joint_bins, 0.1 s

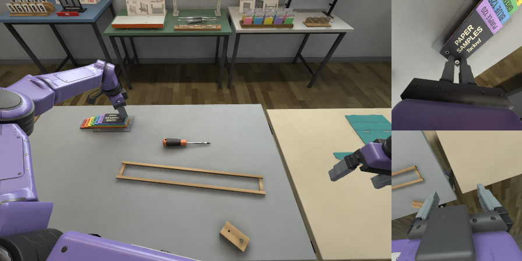R joints 149 89 44 126 -38 -125 81, 380 -360 1019, 0 0 -100, 0 -100 0, 94. L joints 106 46 45 60 95 81 115, 601 444 877, 0 0 -100, 72 69 0, 17. Torso joints 739. Base. Camera 124 14 1448, 61 12 -79, 19 -98 0

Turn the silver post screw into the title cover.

128 128 128 128 128 128 128 255 128 128 128 128 128 128 133 45 128 128 128 128
